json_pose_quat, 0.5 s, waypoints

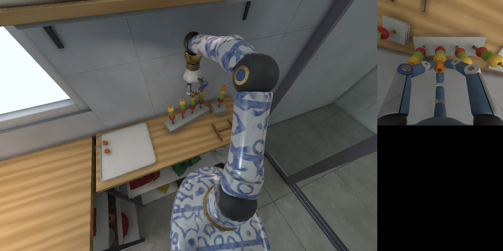R 577 65 200, 0 -1 -100, 0 100 -1, 22, tips 0 -20 146, 16 9 146, -15 9 146. Base. Camera 13 144 698, 58 -6 -81, -10 -99 0
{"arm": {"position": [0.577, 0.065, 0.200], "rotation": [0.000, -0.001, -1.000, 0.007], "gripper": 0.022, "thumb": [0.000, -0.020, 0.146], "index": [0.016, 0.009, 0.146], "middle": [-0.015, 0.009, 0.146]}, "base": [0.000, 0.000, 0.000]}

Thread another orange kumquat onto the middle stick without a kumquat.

{"arm": {"position": [0.561, 0.096, 0.249], "rotation": [0.005, 0.003, -1.000, 0.004], "gripper": 0.043, "thumb": [0.000, -0.030, 0.146], "index": [0.026, 0.015, 0.146], "middle": [-0.026, 0.015, 0.146]}}
